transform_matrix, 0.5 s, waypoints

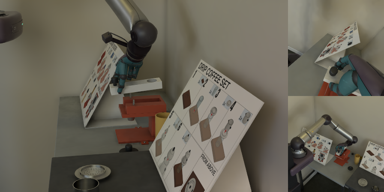R 492 -109 136, -25 3 -97, -8 99 6, 34, tips 14 23 124, 23 71 125, 5 72 125, -10 43 56, -22 42 50. Base. Camera 475 -1520 509, 7 96 -28, 100 -7 -1
matrix: -0.964 -0.083 -0.254 0.492 -0.094 0.995 0.034 -0.109 0.250 0.057 -0.966 0.136; gripper: 0.034; thumb: 0.014 0.023 0.124; index: 0.023 0.071 0.125; middle: 0.005 0.072 0.125; ring: -0.010 0.043 0.056; little: -0.022 0.042 0.050
base: 0.000 0.000 0.000

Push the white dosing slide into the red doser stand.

matrix: -0.911 -0.080 -0.405 0.487 0.004 0.979 -0.204 -0.108 0.413 -0.188 -0.891 0.132; gripper: 0.019; thumb: 0.017 0.062 0.109; index: 0.021 0.051 0.119; middle: 0.005 0.051 0.117; little: -0.021 0.042 0.051
base: 0.000 0.000 0.001
